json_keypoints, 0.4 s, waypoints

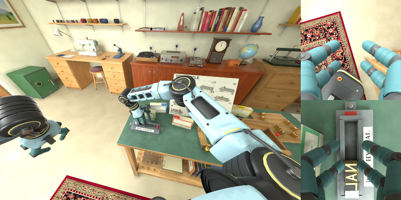R 501 -212 52, -30 -36 -88, -76 65 0, 32, tips 19 -24 131, 19 24 131, -19 17 131, -19 -18 131. L 476 196 220, 39 26 -88, 55 -84 0, 32, tips 19 24 131, 19 -24 131, -19 -24 131, -19 24 131. Base. Head -29 40. Camera 129 -40 580, 67 -37 -64, -48 -88 0
{"right": {"points": [537.9, -168.8, 157.8, 521.5, -229.1, 52.0, 481.5, -195.3, 51.9], "thumb": [18.6, -24.5, 131.2], "index": [18.6, 24.1, 131.2], "middle": [-18.6, 17.5, 131.2], "ring": [-18.6, -17.5, 130.8]}, "left": {"points": [429.4, 164.7, 326.3, 490.8, 174.2, 220.4, 462.2, 217.8, 220.5], "thumb": [18.6, 24.3, 131.3], "index": [18.6, -24.0, 131.1], "middle": [-18.6, -24.2, 131.0], "ring": [-18.6, 24.2, 131.2]}, "base": [0.0, 0.0, 0.000], "head": [-0.498, 0.695]}

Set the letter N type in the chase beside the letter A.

{"right": {"points": [538.5, -167.2, 155.4, 522.3, -227.5, 49.6, 482.2, -193.6, 49.5], "thumb": [18.6, -24.7, 131.1], "index": [18.6, 24.3, 130.3], "middle": [-18.6, 13.6, 128.6], "ring": [-18.6, -13.8, 128.2]}, "left": {"points": [429.3, 164.9, 326.4, 490.5, 174.5, 220.4, 462.2, 217.6, 220.5], "index": [18.6, -23.6, 131.1], "middle": [-18.6, -24.5, 130.9], "ring": [-18.6, 24.2, 131.1]}}
